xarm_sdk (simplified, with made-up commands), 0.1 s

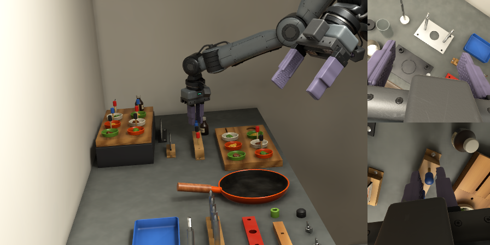R 510 -558 76, 4 -8 -100, -90 -44 0, 23. L 462 383 420, 67 22 -71, 31 -95 0, 94. Base. Camera 792 1320 673, -12 -95 -30, -99 15 -7
right.set_servo_cartesian([509.6, -557.8, 76.3, -179.9, -5.5, -63.6])
right.set_gripper_position(210)
left.set_servo_cartesian([462.1, 383.2, 420.1, -180.0, -45.1, 17.8])
left.set_gripper_position(850)
base.move(0.0, 0.0, 0.0)

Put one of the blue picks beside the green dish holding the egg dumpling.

right.set_servo_cartesian([509.6, -557.8, 71.3, -179.8, -5.6, -63.8])
right.set_gripper_position(83)
left.set_servo_cartesian([461.9, 383.5, 420.1, -179.9, -45.1, 17.8])
base.move(-0.1, 0.0, 0.0)
